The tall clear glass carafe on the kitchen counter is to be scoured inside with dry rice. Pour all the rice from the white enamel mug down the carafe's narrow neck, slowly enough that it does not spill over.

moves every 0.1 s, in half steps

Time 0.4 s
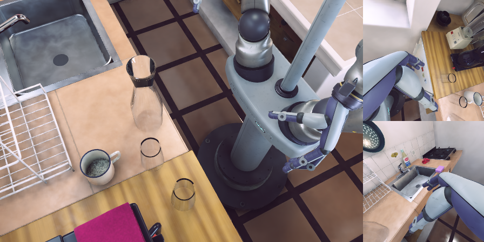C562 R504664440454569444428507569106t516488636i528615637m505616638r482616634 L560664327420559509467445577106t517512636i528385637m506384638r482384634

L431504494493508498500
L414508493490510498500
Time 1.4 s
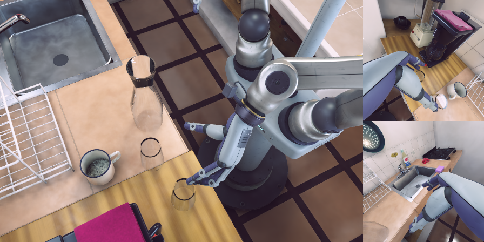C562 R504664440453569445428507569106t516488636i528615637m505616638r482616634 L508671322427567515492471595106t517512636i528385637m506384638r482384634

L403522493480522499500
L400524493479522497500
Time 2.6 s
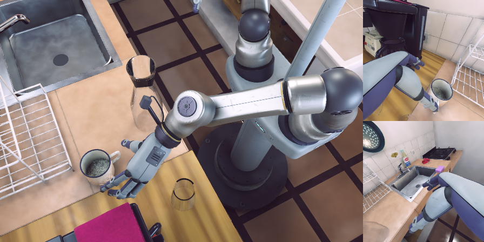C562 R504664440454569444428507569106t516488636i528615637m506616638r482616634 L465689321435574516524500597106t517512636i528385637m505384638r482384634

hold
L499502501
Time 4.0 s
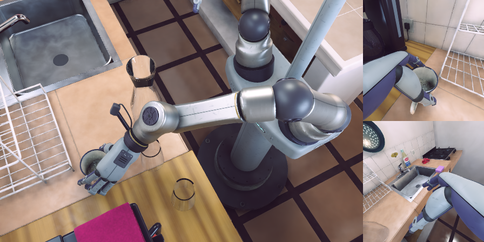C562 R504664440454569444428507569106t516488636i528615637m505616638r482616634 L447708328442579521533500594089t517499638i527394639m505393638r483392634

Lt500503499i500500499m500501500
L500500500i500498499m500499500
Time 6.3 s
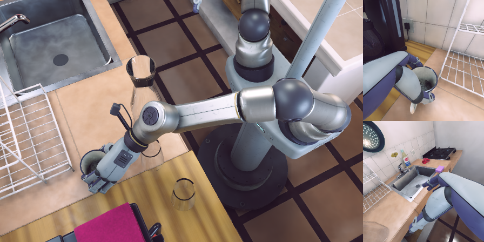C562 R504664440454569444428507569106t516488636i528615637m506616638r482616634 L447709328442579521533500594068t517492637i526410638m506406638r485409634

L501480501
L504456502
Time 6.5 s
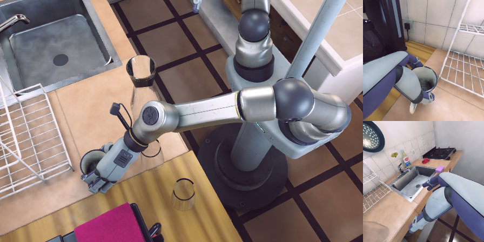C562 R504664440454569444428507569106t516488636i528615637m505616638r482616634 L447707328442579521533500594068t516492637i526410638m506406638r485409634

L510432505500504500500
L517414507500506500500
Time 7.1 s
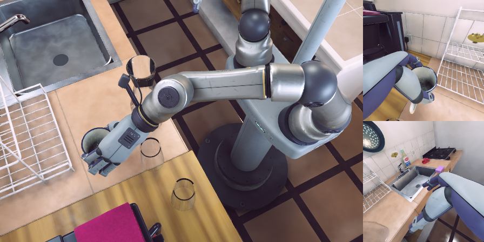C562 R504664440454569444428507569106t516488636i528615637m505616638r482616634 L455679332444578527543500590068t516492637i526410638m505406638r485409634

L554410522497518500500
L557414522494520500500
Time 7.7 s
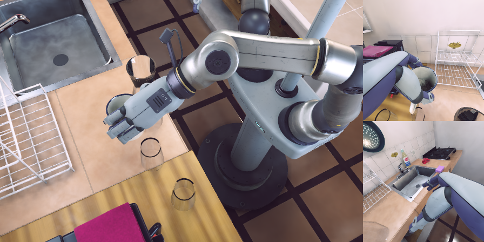C562 R504664440454569444428507569106t516488636i528615637m505616638r482616634 L474653340451584524561514578068t516492637i526410638m506406638r485409634

L544460522466516498500
L541466522468514497500t502471497m500509499
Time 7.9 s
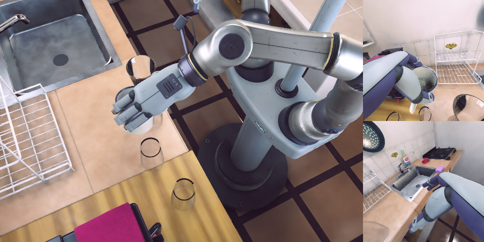C562 R504664440454569444428507569106t516488636i528615637m506616638r482616634 L479649342453587515566523571068t516492637i526410638m506406638r485409634

L538470522466514495500
L536474522466512495500
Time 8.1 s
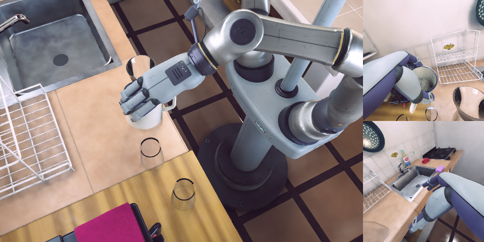C562 R504664440454569444428507569106t516488636i528615637m505616638r482616634 L483645344455589506570531564068t517492637i526410638m506406638r485409634

L533478522466510495500
L530484524465510494500
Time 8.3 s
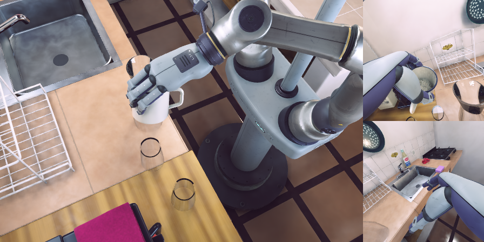C562 R504664440454569444428507569106t516488636i528615637m506616638r482616634 L487643346456590496573538557068t517492637i526410638m506406638r485409634

L526490523465510494500
L523494525466510492500
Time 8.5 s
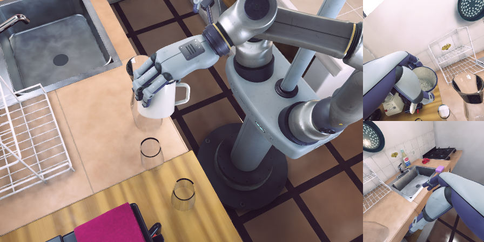C562 R504664440454569444428507569106t516488636i528615637m506616638r482616634 L490642348458590486576543549068t517492637i526410638m506406638r485409634

L517500525466508492500
L510506526469506492500
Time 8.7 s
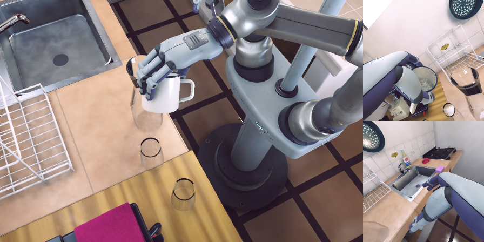C562 R504664440454569444428507569106t516488636i528615637m505616638r482616634 L492641351460588475578547540068t517492637i526410638m506406638r485409634

L501510523478504496500
L497510518483502499500
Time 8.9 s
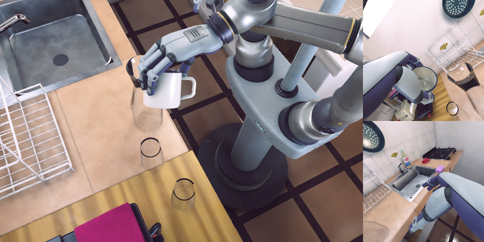C562 R504664440454569444428507569106t516488636i528615637m505616638r482616634 L492642353461586468580549535068t517492637i526410638m505406638r485409634

L496506511
L498502504
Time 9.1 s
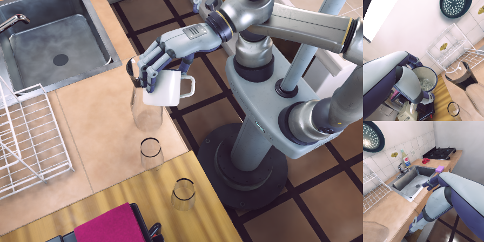C562 R504664440454569444428507569106t516488636i528615637m506616638r482616634 L492643354461585465580551532068t517492637i526410638m505406638r485409634

hold
hold
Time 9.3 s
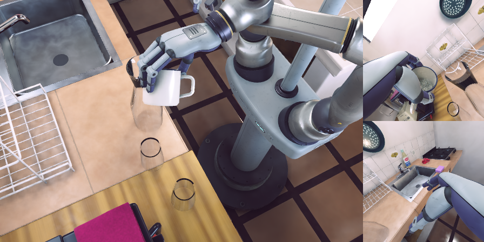C562 R504664440454569444428507569106t516488636i528615637m505616638r482616634 L492643354461585465580551532068t517492637i526410638m505406638r485409634

hold
hold
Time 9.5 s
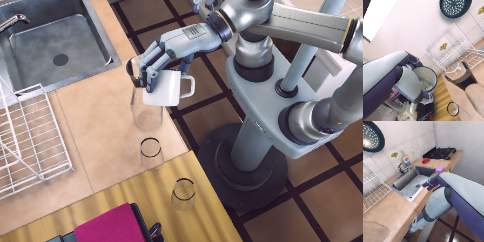C562 R504664440454569444428507569106t516488636i528615637m505616638r482616634 L492643354461585465580550533068t517492637i526410638m506406638r485409634

hold
hold
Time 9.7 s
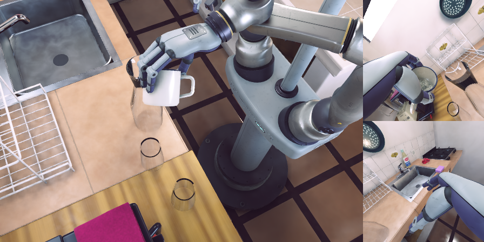C562 R504664440454569444428507569106t516488636i528615637m505616638r482616634 L492643354461585465580550533068t517492637i526410638m506406638r485409634

hold
hold
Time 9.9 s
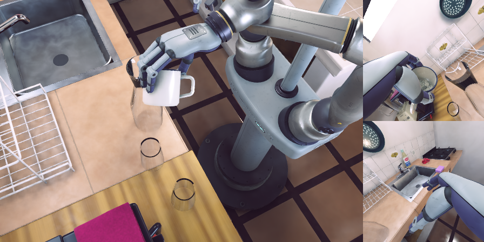C562 R504664440454569444428507569106t516488636i528615637m505616638r482616634 L492643354461585465580550533068t517492637i526410638m506406638r485409634

hold
hold
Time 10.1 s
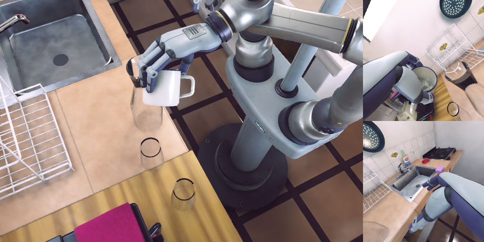C562 R504664440454569444428507569106t516488636i528615637m505616638r482616634 L492643354461585465580550533068t517492637i526410638m506406638r485409634

hold
hold
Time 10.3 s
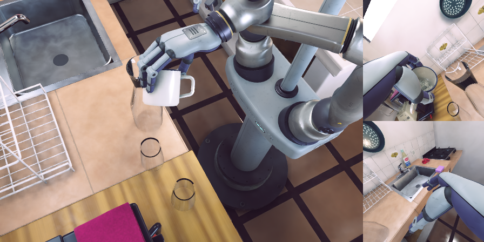C562 R504664440454569444428507569106t516488636i528615637m506616638r482616634 L492643354461585465580550533068t517492637i526410638m506406638r485409634

L493498507492500499500
L485498513483500499500
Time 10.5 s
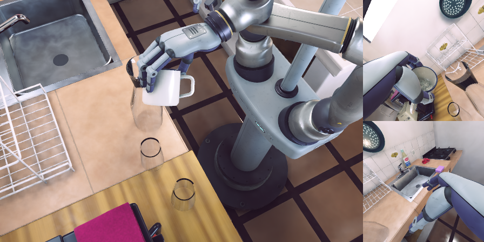C562 R504664440454569444428507569106t516488636i528615637m506616638r482616634 L492643354461584463580551531068t517492637i526410638m506406638r485409634

L476500521474498501500
L472500525467498502500
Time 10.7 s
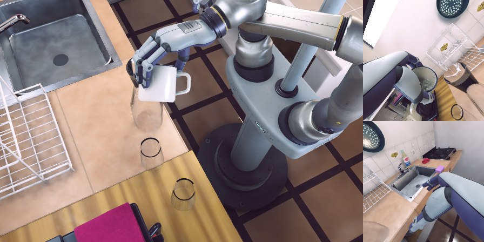C562 R504664440454569444428507569106t516488636i528615637m505616638r482616634 L489643356461580455580554527068t517492637i526410638m505406638r485409634

L470502527465498499500
L473502524465498499500
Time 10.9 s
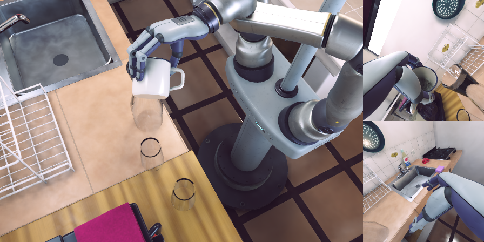C562 R504664440454569444428507569106t516488636i528615637m505616638r482616634 L486643358461573445580557520068t517492637i526410638m505406638r485409634

L475504523463498501500
L478504520462498502500
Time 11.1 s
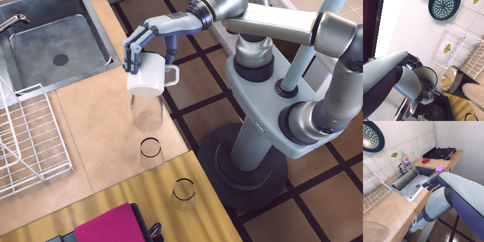C562 R504664440454569444428507569106t516488636i528615637m505616638r482616634 L483643361461565434579560512068t517492637i526410638m505406638r485410634

L482504516466500501500
L485504513467500499500
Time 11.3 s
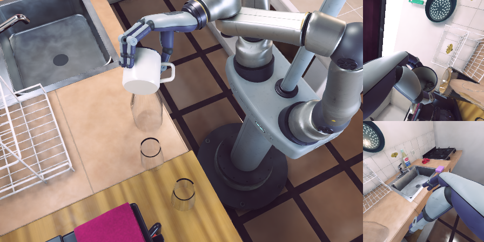C562 R504664440454569444428507569106t516488636i528615637m505616638r482616634 L481643362461555426579561504068t517492637i526410638m505406638r485410634

L490504509472500501500
L494504508476500500500
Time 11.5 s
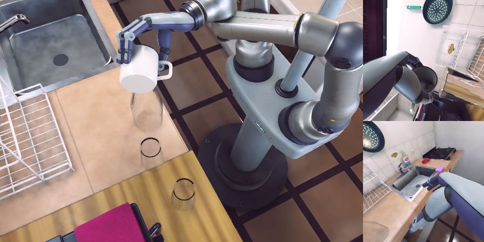C562 R504664440454569444428507569106t516488636i528615637m506616638r482616634 L480643363461546421579562497068t517492637i526410638m506406638r485410634

L497504505482500500500
L497504505484500500500
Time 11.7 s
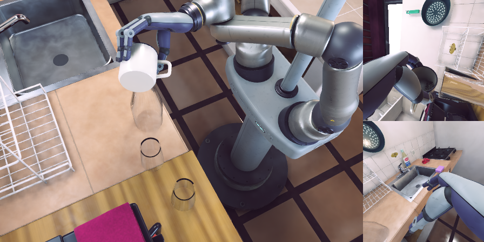C562 R504664440454569444428507569106t516488636i528615637m506616638r482616634 L479643364461540417579561493068t517492637i526410638m505406638r485410634

L498500504487500501500
L501500504489500499500
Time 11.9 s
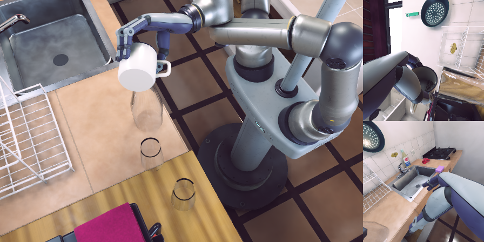C562 R504664440454569444428507569106t516488636i528615637m505616638r482616634 L479643364461536415578561490068t517492637i526410638m505406638r485410634

L501502504492500499500t500471497i499515499r500505499
L500502503493500501500
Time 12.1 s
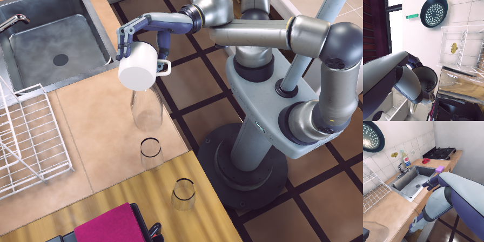C562 R504664440454569444428507569106t516488636i528615637m506616638r482616634 L479643365461533414579561487068t517492637i526410638m505406638r485410634

L500500503493500501500
L500500503493500498500
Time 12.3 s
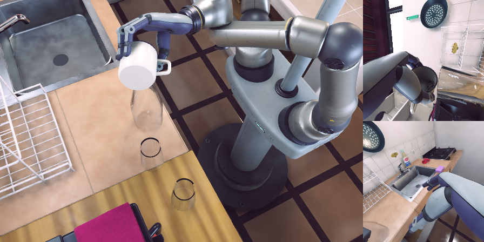C562 R504664440454569444428507569106t516488636i528615637m506616638r482616634 L479643365461530413578561486068t517492637i526410638m506406638r485410634

L500500503493500498500
L500500503493500501500
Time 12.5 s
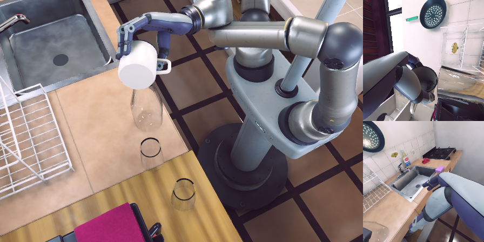C562 R504664440454569444428507569106t516488636i528615637m505616638r482616634 L479643365461528412579560484068t517492637i526410638m505406638r485410634

L500500503493500501500
L500500503492500499500
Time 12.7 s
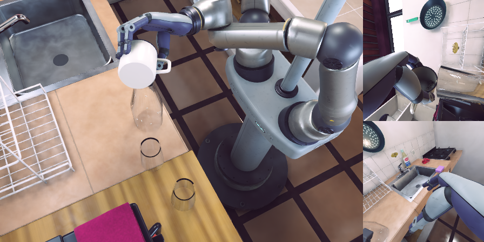C562 R504664440454569444428507569106t516488636i528615637m506616638r482616634 L479643365461526412578560483068t517492637i526410638m506406638r485410634

L501500501492500499500
L501500501493500501500t501470496i499516498m500510498r500504500
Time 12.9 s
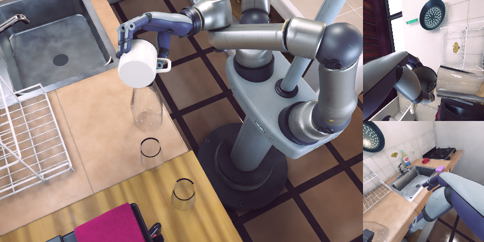C562 R504664440454569444428507569106t516488636i528615637m505616638r482616634 L479643366461523411578559481068t517492637i526410638m506406638r485410634

L500500503493500501500
L499500501494500500500
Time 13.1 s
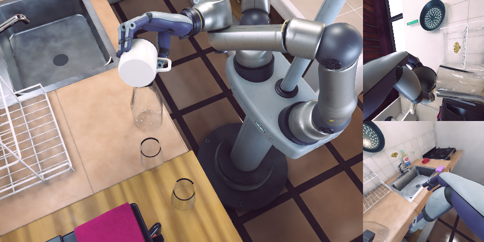C562 R504664440454569444428507569106t516488636i528615637m506616638r482616634 L479643366460521410578559479068t518492637i526410638m505407638r485410634

L500500503493500501500
L500500503492500499500
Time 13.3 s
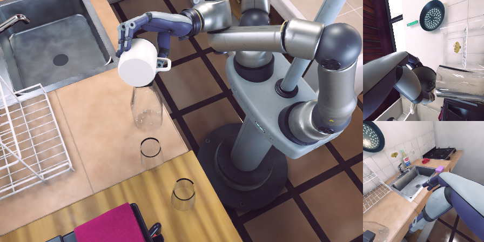C562 R504664440454569444428507569106t516488636i528615637m505616638r482616634 L479643366460518410578558477068t518492637i526410638m506407638r485410634

L500500503492500499500
L501500501493500501500
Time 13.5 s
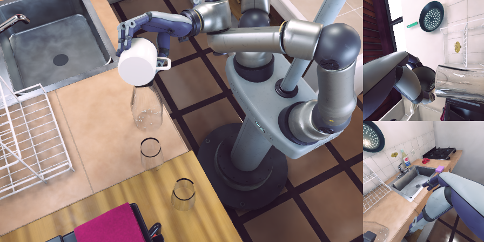C562 R504664440454569444428507569106t516488636i528615637m506616638r482616634 L479643366460515409578558476068t518492637i526410638m505407638r485410634

L500500503493500501500
L500500503494500500500
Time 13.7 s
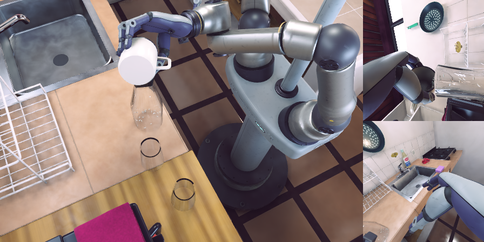C562 R504664440454569444428507569106t516488636i528615637m505616638r482616634 L479643367460513409578557474068t518492637i526410638m506407638r485410634

L500500503492500499500
L500500503492500499500
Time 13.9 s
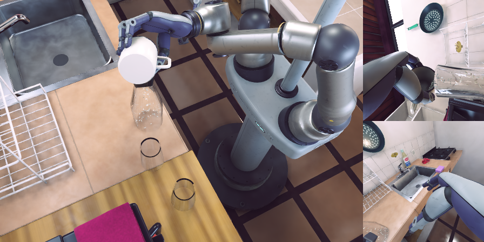C562 R504664440454569444428507569106t516488636i528615637m506616638r482616634 L479643367460510409578556472068t518492637i526410638m505407638r485410634

L500502503494500500500
L500500503493500501500
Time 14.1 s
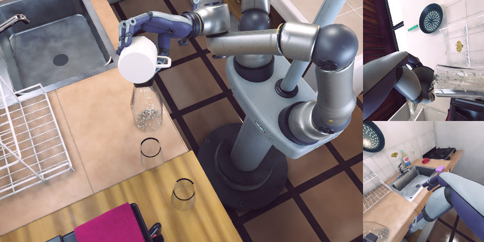C562 R504664440454569444428507569106t516488636i528615637m506616638r482616634 L479643367460508409578556471068t518492637i526410638m506407638r485410634

L500500503492500499500
L500502503492500499500
